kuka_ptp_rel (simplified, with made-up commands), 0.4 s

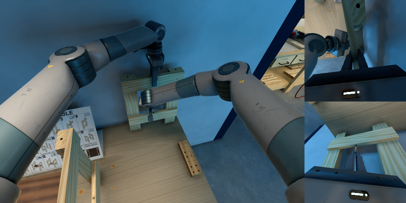R joints 82 5 -121 76 -129 59 -76, 745 -6 222, 53 -8 -85, 16 99 0, 6. L joints 86 3 -84 52 83 -92 -26, 750 -6 416, 0 1 -100, 97 26 0, 19. Torso joints 907. Base. Head 0 46. Camera 139 0 913, 69 0 -72, 0 -100 0

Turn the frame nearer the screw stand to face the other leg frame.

R: GRIP(0.0)
L: PTP_REL {A1 0.00, A2 -0.02, A3 0.00, A4 -0.05, A5 0.00, A6 0.00, A7 -0.03}
L: GRIP(0.4)
